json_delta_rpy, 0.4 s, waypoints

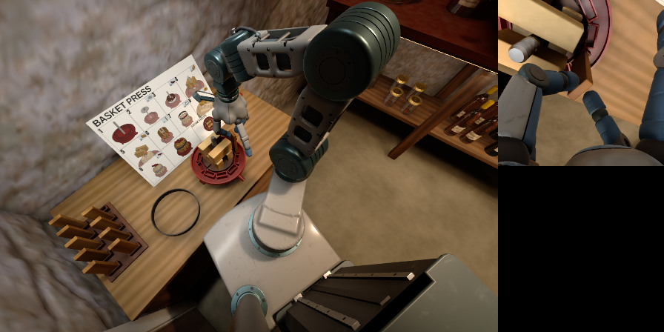R 400 -51 171, 0 0 -100, 2 -100 0, 14, tips 0 -17 157, 106 0 151, 0 17 157, -106 0 151. Base. Camera -5 129 738, 40 -25 -88, -52 -85 0

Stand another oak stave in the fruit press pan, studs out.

{"arm": {"position": {"x": -10.7, "y": 20.1, "z": 36.0}, "rotation": {"roll": 0.3, "pitch": 0.3, "yaw": 16.2}, "grip": 0.10, "thumb": {"thumb_x": 0.0, "thumb_y": -1.6, "thumb_z": 0.8}, "index": {"index_x": 17.4, "index_y": 0.0, "index_z": -11.8}, "middle": {"middle_x": 0.0, "middle_y": 1.3, "middle_z": 1.0}, "ring": {"ring_x": -17.1, "ring_y": 0.0, "ring_z": -12.0}}}
